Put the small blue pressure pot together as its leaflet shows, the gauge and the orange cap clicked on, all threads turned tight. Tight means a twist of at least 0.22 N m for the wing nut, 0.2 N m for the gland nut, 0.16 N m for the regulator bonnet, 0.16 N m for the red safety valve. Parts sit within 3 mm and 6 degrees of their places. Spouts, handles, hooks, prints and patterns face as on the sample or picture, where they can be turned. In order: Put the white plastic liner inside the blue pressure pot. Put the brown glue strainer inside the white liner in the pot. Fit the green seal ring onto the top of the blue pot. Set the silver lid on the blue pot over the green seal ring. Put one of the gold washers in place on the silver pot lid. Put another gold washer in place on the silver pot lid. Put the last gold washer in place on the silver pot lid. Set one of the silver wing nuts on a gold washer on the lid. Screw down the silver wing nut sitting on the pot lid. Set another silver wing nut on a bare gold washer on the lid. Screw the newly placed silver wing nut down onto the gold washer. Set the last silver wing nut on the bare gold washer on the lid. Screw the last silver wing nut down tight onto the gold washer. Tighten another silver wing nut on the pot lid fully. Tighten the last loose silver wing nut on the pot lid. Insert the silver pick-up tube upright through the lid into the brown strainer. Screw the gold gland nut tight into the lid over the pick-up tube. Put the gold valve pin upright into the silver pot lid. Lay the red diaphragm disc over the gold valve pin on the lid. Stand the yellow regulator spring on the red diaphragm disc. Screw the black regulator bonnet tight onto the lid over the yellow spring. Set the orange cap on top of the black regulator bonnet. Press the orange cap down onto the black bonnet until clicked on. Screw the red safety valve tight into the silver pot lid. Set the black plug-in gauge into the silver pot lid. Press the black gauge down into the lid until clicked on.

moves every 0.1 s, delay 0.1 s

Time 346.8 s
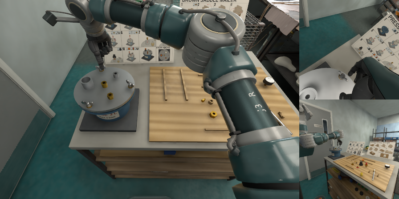C552 R452583363508596473474528592029t515516624i515577625m506543574r490540566l479539559e531534316 E500552

R503508495
R506504491
R505501490
R502500491
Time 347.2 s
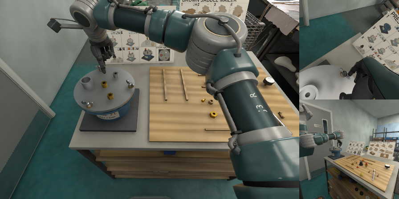C552 R454587361508596473474528592029t515516624i515577625m506543574r490540566l479539559e535536317 E500552

R500500491
R499500490
R499500490i501494500
R499500490i502490501
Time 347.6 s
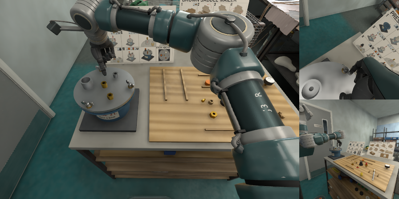C552 R454586358508596474474527593033t515516624i514585625m506543574r490540566l479539559e536535317 E500552

Ri502487501
Ri502483500
R498502494i503480500
Ri503479499
Ri503477499
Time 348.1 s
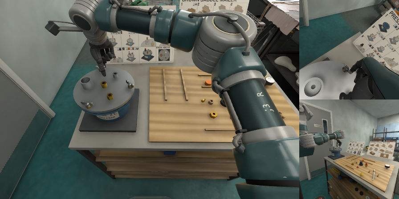C552 R454586357507596474474527593034t515516624i514587626m506543574r490540566l479539559e537535316 E500552

Ri503476498
Ri503474497
Ri504473497
R498502491i504472496
R496501488i504471496
R495501487i504470495
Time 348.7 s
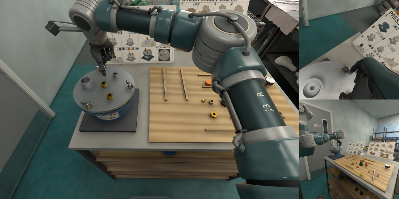C552 R454586357507596474475527593033t515516624i514585625m506543574r490540566l479539559e537535316 E500552

R494501486i504468495e495500500
Ri504467494e495499500
Ri504465494
R495501488i505464493
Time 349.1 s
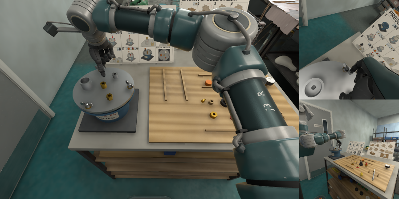C552 R454586356507596475475526593033t515516624i514585625m506543574r490540566l479539559e536534315 E500552

Ri506463493
Ri506463492
hold
R495501488
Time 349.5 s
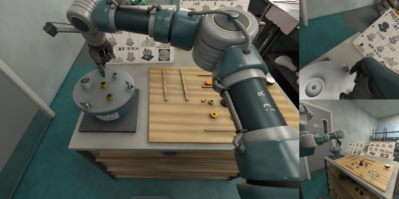C552 R454586356507596475475526593032t515516624i513584625m506543574r490540566l479539559e536534315 E500552

Ri506464492
hold
R494501488
hold
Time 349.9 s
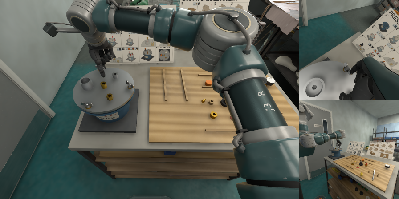C552 R454586355508596475475527593032t515516624i513583625m506543574r490540566l479539559e536534315 E500552

R493501488
Ri506465492
hold
hold
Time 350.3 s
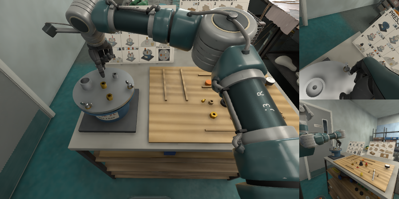C552 R453586355508596475476527593031t515516624i513582625m506543574r490540566l479539559e536534315 E500552

hold
Ri506466492
R494500488
R493500488
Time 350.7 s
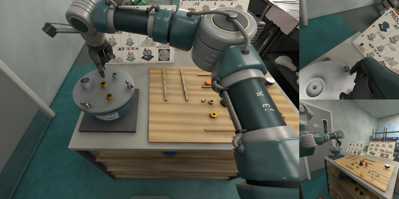C552 R453586355508596474476527593031t515516624i514581625m506543574r490540566l479539559e536534315 E500552

R492500488
R491500487
R490500487
R489500487
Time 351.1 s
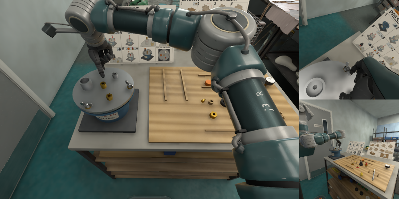C552 R453586355508596474476527593031t515516624i514581625m506543574r490540566l479539559e535534315 E500552

hold
hold
R494500492
R498499498
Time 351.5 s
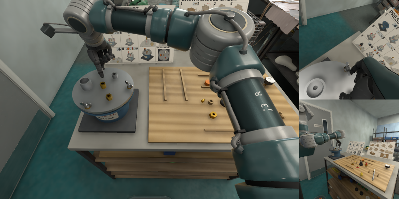C552 R453586355508596474477527593030t515516624i514580625m506543574r490540566l479539559e534534315 E500552

R502495502i506468492
R504491505
R502488502i503475492
R498488497i501482494
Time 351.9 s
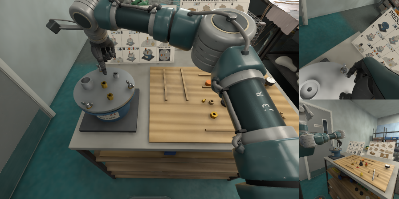C552 R455585359508596473475528593021t515516624i520562623m506543574r490540566l479539559e536534316 E500552

R498493499i499511504
Ri497524507
Ri497524506
Ri496515502
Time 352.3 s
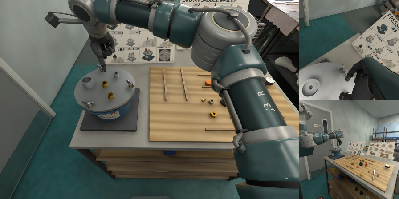C552 R455582360508596473474528592022t515516624i519562624m506543574r490540566l479539559e536533317 E500552

hold
hold
R500491499t500506500i499497500
R503484499500501500500t500511500i500491500
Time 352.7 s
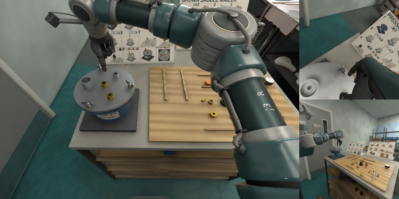C552 R455582360508596473474528592029t515516624i515577626m506543574r490540566l479539559e536534317 E500552

R516486497500504498500t500505499i500495499
R532494496500508497500t502521495i503479495m500500498r500500498l500501498e523491499
R544503495500510496500t500502500i500496500m500500501r500500501l500501500e534493498
R551508495500512495500i499499501m500500501r500500501l500500501
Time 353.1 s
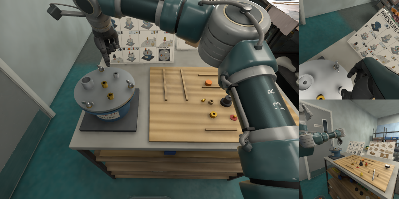C552 R465578359508596473482529594006t516532622i517562623m506543573r490540565l479539558e545529316 E500552

R552511495500513494500t500501500i500498500m500500501r500500501l500500501
R551511495499512494500t502524491i504476490m500500497r500500497l501500498
R550511495499512494500t500503500i500497500m500501500r500500499l501500500e534500493
R550511495499512494500t501511497i501490497m500500498r500500498l500500499e532500492
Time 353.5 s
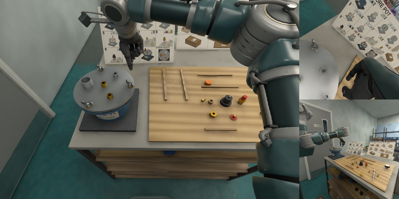C552 R487582358511595471502529596000t516541620i518551621m507543573r490540565l479539558e561529314 E500552

R550511495500512494500t499488504i498513504m500500502r500500502l500500501e531501491
R551511495500512494500i498511503l500500501e531503490
R551511495499513494500e529503489
R550511495499513494500
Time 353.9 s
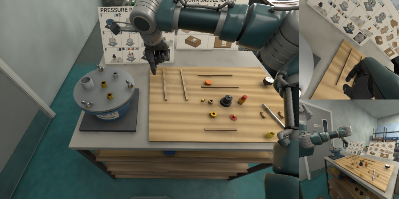C552 R507587356513594469520528594004t515533623i516561625m507543574r490540566l479539559e572530310 E500552

R550511495500512494500
R551511495500512494500
R551511495500512493500e525504486
R550511495499512494500e524504485
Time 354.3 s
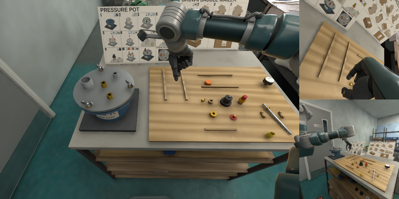C552 R530591355514593466540526588011t515528624i515565626m507543574r490540566l479539560e585532304 E500552

R550510495499512494500e522504485
R551511496500512494500e522506484
R551510496500512494500e520507485
R551511495500513494500e519507485
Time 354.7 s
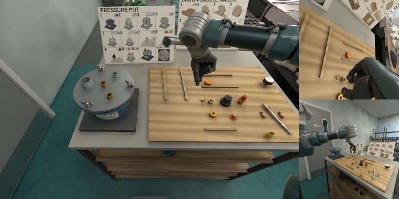C552 R555597353516591462559522578011t515528624i515565626m507543574r490540566l479539560e597534296 E500552

R551511495500513494500e517506485
R550511495500512494500
R551511495500512494500
R551511495500512494500
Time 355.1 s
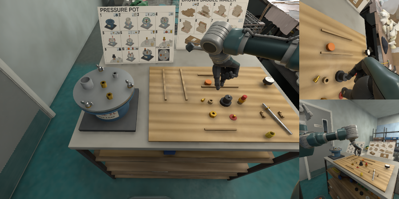C552 R575601352516590459573517566011t515528624i515565626m507543574r490540566l479539560e602536291 E500552

R551511495500512494500e510506490
R551510495500512494500e509505490
R551510495500512494500e507505492
R551511495500512494500
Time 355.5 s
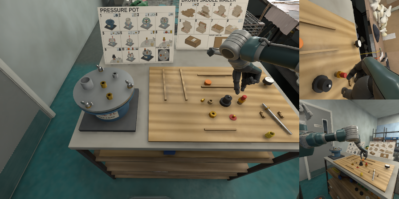C552 R601607350515588456586510549011t515528624i515565626m507543574r490540566l479539560e608540285 E500552

R551510496500512494500
R550511495500512494500
R543513495500511494500
R534514496500508495500
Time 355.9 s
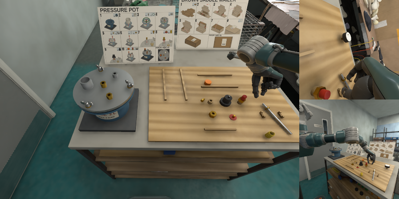C552 R620611349514587453594504535011t515528624i515565626m507543574r490540566l479539560e609543283 E500552

R518513498501504497500
R505512499
R499507499
hold
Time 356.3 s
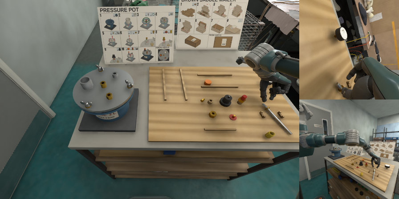C552 R630617348514587452596500527011t515528624i515565626m507543574r490540566l479539560e609547284 E500552

hold
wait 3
R498498499
hold
hold
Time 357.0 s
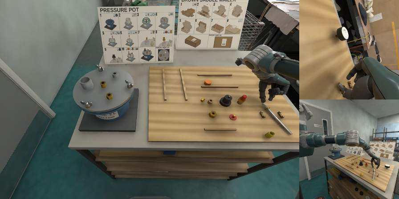C552 R630618348514587452596499527011t515528624i515565626m507543574r490540566l479539560e609547284 E500552

hold
R499506496e498500504
R499513493499501500500e499504501
R499515492e500507500
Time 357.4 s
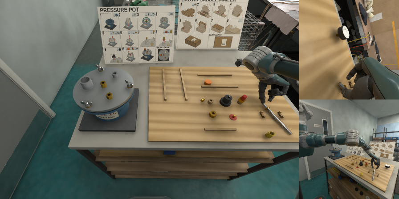C552 R630621347514587452596500527011t515528624i515565626m507543574r490540566l479539560e609547285 E500552

R499513492e500506501
R499507495
hold
hold
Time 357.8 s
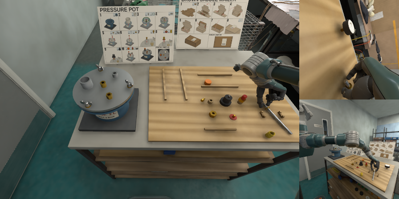C552 R630624345514586452596500527011t515528624i515565626m507543574r490540566l479539560e609548284 E500552

Rt500503500i500497500
Rt500505500i500494500
Rt500505500
Rt500505500i501494500
Rt500504500i501494500
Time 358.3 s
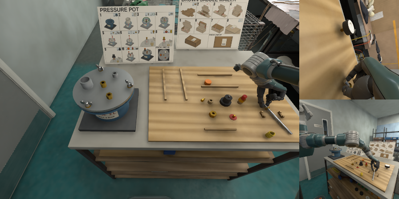C552 R630624345514586451596500527003t515533624i516559626m507543574r490540566l479539560e609548284 E500552

Rt500504500i501494500
Rt500501499i500497499
Rt500505498i501494497m500500499r500500499l500500499
Rt501510497i502491496m500500497r500500497l500500497
